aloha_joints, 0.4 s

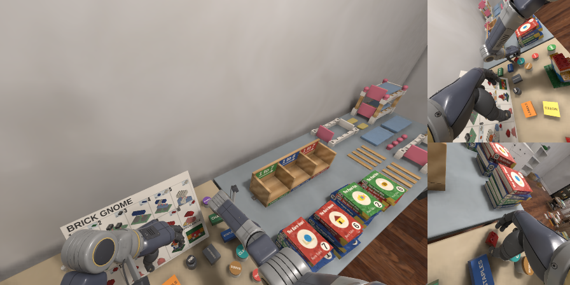R joints -10 36 -15 31 -16 -94 140, 468 -205 37, 0 0 -100, -45 -89 0, 48, tips 15 15 125, 24 78 126, 6 78 126, -10 40 66, -21 39 59. L joints -62 -2 52 122 25 -91 -34, 361 79 265, 0 0 -100, -63 78 0, 75, tips 15 -1 124, 24 -92 125, 6 -92 125, -10 -41 66, -21 -39 59. Torso joints 742. Base. Camera 117 -13 853, 75 -12 -65, -15 -99 0
[-1.078, -0.031, 0.913, 2.125, 0.432, -1.586, -0.602, 0.78, 0.015, -0.001, 0.124, 0.024, -0.092, 0.125, 0.006, -0.092, 0.125, -0.010, -0.041, 0.066, -0.021, -0.039, 0.059, -0.173, 0.620, -0.256, 0.547, -0.281, -1.639, 2.440, 0.50, 0.015, 0.015, 0.125, 0.024, 0.078, 0.126, 0.006, 0.078, 0.126, -0.010, 0.040, 0.066, -0.021, 0.039, 0.059, 0.742, 0.000, 0.000, 0.000]

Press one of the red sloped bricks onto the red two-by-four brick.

[-1.078, -0.032, 0.913, 2.125, 0.433, -1.586, -0.601, 0.78, 0.015, -0.002, 0.124, 0.024, -0.091, 0.125, 0.006, -0.092, 0.125, -0.010, -0.041, 0.066, -0.021, -0.040, 0.059, -0.195, 0.654, -0.252, 0.422, -0.275, -1.555, 2.475, 0.50, 0.015, 0.015, 0.125, 0.024, 0.078, 0.126, 0.006, 0.078, 0.125, -0.010, 0.040, 0.067, -0.021, 0.039, 0.060, 0.742, 0.000, 0.000, 0.000]
